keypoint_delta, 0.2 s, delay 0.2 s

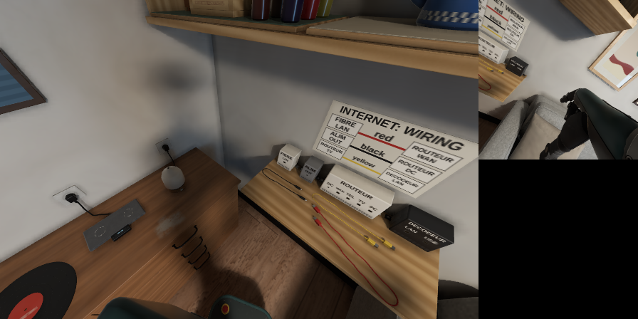R 525 407 -337, 22 94 27, 72 -34 61, 72, tips 15 -12 123, 15 105 124, 6 43 75, -10 40 66, -21 39 60. Base. Head 17 46. Camera 693, 0 72 70, 100 0 0

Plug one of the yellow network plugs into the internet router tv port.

R500500500503498503496501498t500500500i500500500m500500500r499500501l500499500 B557537635
